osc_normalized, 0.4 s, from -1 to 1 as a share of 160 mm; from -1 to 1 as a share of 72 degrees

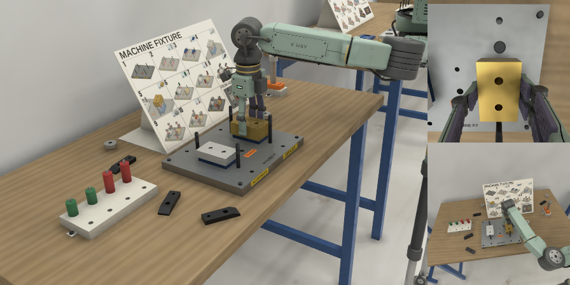R 502 500 61, 0 0 -100, 0 -100 0, 56. Base. Camera -108 1435 581, 55 -70 -45, -80 -59 -6

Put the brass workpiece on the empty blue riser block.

[-0.005, -0.003, -0.025, 0.000, 0.002, 0.000, -0.18, 0.000, 0.000, 0.000]
